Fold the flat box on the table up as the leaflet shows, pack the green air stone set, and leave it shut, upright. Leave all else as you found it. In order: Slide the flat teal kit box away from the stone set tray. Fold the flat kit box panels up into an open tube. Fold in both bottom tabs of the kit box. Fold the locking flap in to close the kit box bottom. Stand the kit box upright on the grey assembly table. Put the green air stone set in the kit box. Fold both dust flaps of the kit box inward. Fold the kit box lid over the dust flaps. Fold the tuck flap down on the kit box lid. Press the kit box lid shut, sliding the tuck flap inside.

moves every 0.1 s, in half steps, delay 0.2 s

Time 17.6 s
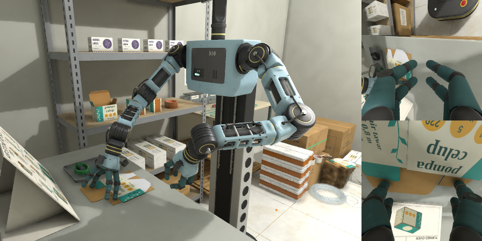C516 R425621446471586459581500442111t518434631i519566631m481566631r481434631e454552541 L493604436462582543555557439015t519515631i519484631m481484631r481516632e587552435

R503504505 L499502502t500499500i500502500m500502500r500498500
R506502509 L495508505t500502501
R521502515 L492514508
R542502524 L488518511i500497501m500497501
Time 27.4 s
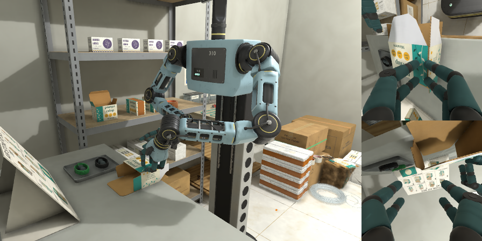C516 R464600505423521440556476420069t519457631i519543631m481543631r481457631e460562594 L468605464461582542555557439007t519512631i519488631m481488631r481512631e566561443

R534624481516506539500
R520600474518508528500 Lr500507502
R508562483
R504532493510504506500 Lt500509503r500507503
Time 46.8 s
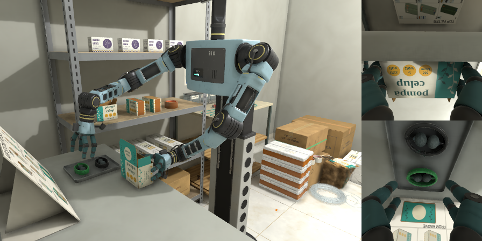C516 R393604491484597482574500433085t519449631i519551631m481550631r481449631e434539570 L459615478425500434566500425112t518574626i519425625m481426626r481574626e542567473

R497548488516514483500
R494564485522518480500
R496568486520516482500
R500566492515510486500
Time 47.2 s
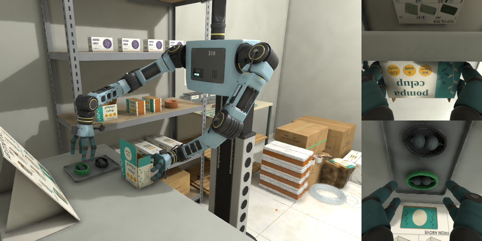C516 R393608490488598487572499431085t519449631i519551631m481550631r481449631e435540564 L459615478425500434566500425112t518574626i519425625m481426626r481574626e542567473

R501552498
R502536499505502497500
R502520501
hold
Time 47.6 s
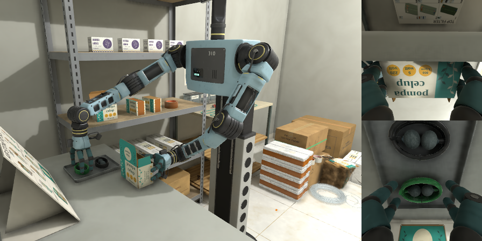C516 R392618489497600496567499426085t519449631i519551631m481550631r481449631e441540547 L459615477425500434566500425112t518574626i519425625m481426626r481574626e542567473

hold
hold
hold
Rt500512500i500489500m500488500r500511500
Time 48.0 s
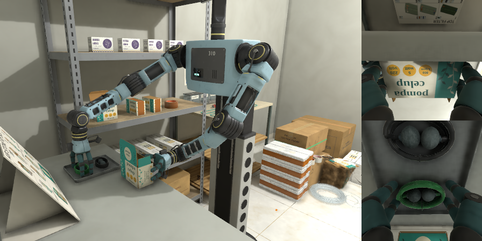C516 R392622489498600498567500425085t519449631i519551631m481550631r481449631e443539542 L459615478425500434566500425112t518574626i519425625m481426626r481574626e542567473

hold
Rt500512500i500489500m500488500r500511500
Ri500489500m500490500r500511500
Rt500501500i500499500m500499500r500501500
Rt500503500i500494500m500494500r500507500
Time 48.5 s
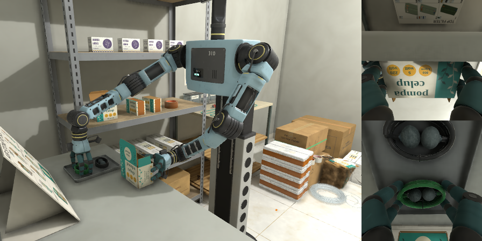C516 R392622489498600498567500425068t519459631i519543631m481542631r481457631e443539542 L459615477425500434566500425112t518574626i519425625m481426626r481574626e542567473

Rt500507499i500488499m500489499r500513499
Rt500509499i500485499m500486499r500516499
hold
Ri500485499
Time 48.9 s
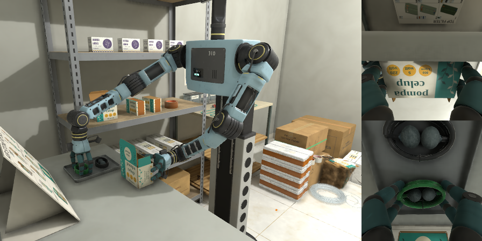C516 R392622489498600498567500425063t519462631i519542631m481539631r481458631e443539542 L459615477425500434566500425112t518574626i519425625m481426626r481574626e542567473

Ri500486499r500514499
hold
Rm500490499 Lt500484506i500513506
hold
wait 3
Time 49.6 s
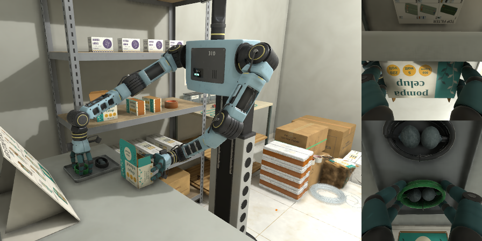C516 R392622489498600498567500425060t519465631i519541631m481536631r481458631e443539542 L459615477425500434566500425112t518573626i519425625m481425626r481574626e542567473

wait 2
R504478501
R509458504t499503500
R526432514499500502500
R549416529497500503500
R578410544495500503500t500503500m500493499
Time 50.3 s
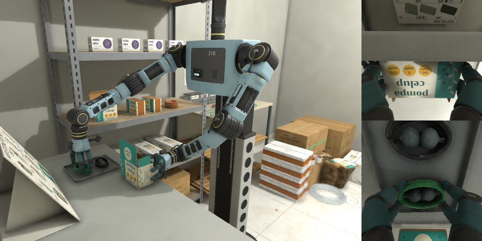C516 R392620489498600498567500425059t519466631i519541631m481535631r481458631e441539545 L459615477425500434566500425112t518573626i519425625m481425626r481574626e542567473

R597412555495500503500e474494637
R611418560495500503500e483486626
R615422561497500503500
R618424556497500503500
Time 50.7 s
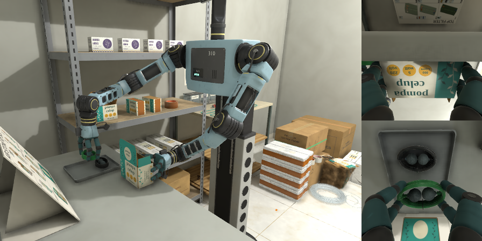C516 R402606494494600495566500425060t519465631i519541631m481535631r481458631e435540567 L459615478425500434566500425112t518573626i519425626m481425626r481574626e542567473

R618428541497500503500
R621440505
R619454467501500498500
R614472429506498492500
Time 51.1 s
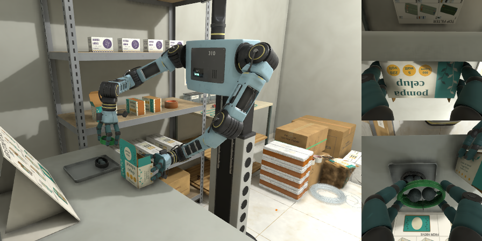C516 R420593503491599492566500425061t519464631i519541631m481536631r481458631e434537584 L459615478425500434566500425112t518573626i519425626m481425626r481574626e542567473

R605484402508500492500 Li500513505m500527509
R597492390508500492500
R595498388506500492500
R585510397504498493500
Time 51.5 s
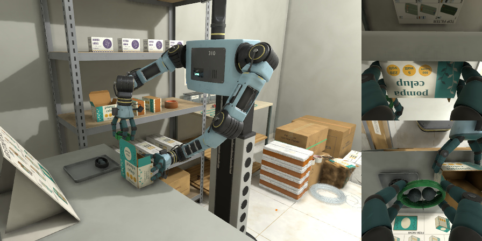C516 R438587495493600494566500425061t519464631i519541631m481537631r481458631e435540574 L459615478425500434566500425112t518573627i519425625m481425626r481574626e542567473

R570526411502498493500
R544552439
R520572466499500498500
R505590488
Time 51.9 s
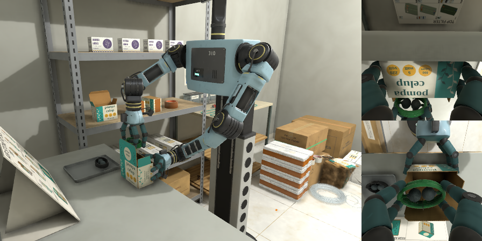C516 R451588480496600497567500425061t519464631i519541631m481536631r481458631e440543554 L459615477425500434566500425112t518573627i519425625m481425626r481574626e542567473

R499598498
R500602500
R501600502
R501584502
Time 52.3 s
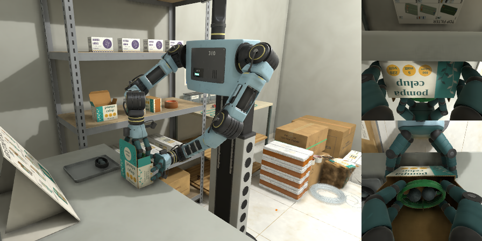C516 R455602473498600498567500425061t519464631i519541631m481536631r481458631e445547550 L459615477425500434566500425112t518573627i519425625m481425626r481574626e542567473

R501566504
R501546502
R501532502
R501518502
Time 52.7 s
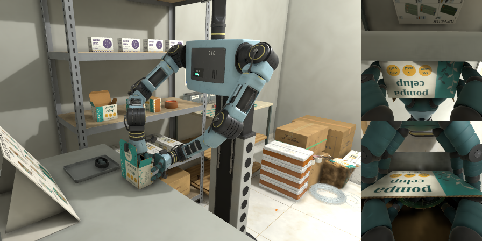C516 R455616473498600498567500425061t519464631i519541631m481536631r481458631e448551550 L459615477425500434566500425112t518573627i519425625m481425626r481574626e542567473

Ri501487499m501491499r501514499
Ri501487499m501491499r501514499
Ri501487499m501491499r501514499
Ri501487499m501491499r501514499
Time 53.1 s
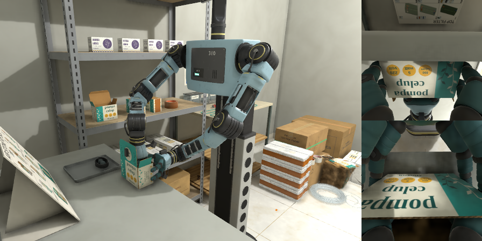C516 R455620474498600498567500425061t519464631i519541631m481536631r481458631e449552550 L459615477425500434566500425112t518573627i519425625m481425626r481574626e542567473

Ri501487499m501491499r501514499
Ri501487499m501491499r501514499
Ri501487499m501491499r501514499
R500500500i502487499m502491499r502514499
Ri502487499m502491499r502514499
R500500500i502487499m502491499r502514499
Ri502487499m502491499r502514499
Ri502487499m502491499r502514499
Ri502487499m502491499r502514499
Ri502487499m502491499r502514499
Rt499503500i501493500m501495500r501507500
Rt500499500i500499500m500499500r500499500
Rt500498500i500502500m500502500r500498500
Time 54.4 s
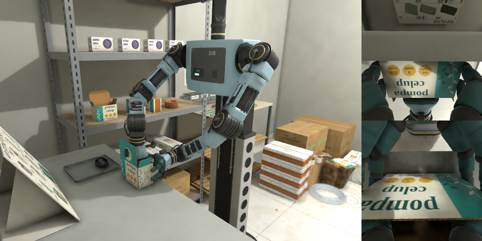C516 R454621474498600498567500425061t519464631i519541631m481537631r481458631e449552550 L459615477425500434566500425112t518573627i519425625m481425626r481574626e542567473

Rt500498500i500502500m500503500r500498500
Rm500502500
Rt500499500i500501500
R502494499
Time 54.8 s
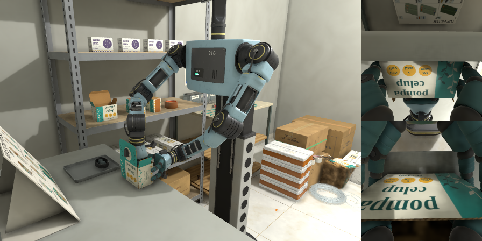C516 R454621474498600498567500425066t519462631i519544631m481539631r481455631e449552550 L459615477425500434566500425112t518573627i519425625m481425626r481574626e542567473

R502486499
R500468500
R501446502e480482501
R500424500
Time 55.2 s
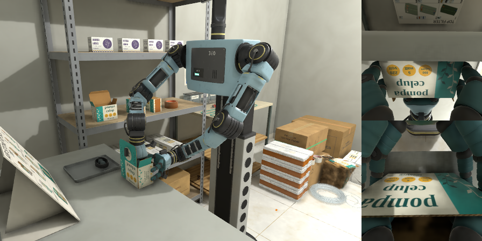C516 R454620474498600498567500425067t519461631i519544631m481539631r481455631e449552550 L459615477425500434566500425112t518573627i519425625m481425626r481574626e542567473

R500406500i500499500
R500396500i500496500
R500394500t500498500m500502500r500501500
R497402505i500497500r500504500
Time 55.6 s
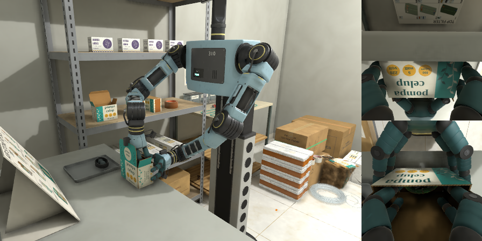C516 R454608474498600497567499426067t519461631i519544631m481539631r481455631e445549551 L459615477425500434566500425112t518573627i519425625m481425626r481574626e542567473

R491416513t499498500i500499500
R479440524
R470464535
R465492540
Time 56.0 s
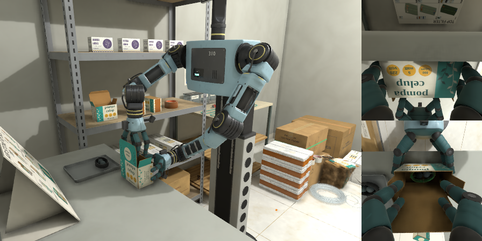C516 R453592475498600497567499425066t519459631i519541631m481541631r481458631e442545551 L459615477425500434566500425112t518573627i519425625m481425626r481574626e542567473

R470516537
R479536524
R492548510
R507546496 Li500512505m500528509r500486506
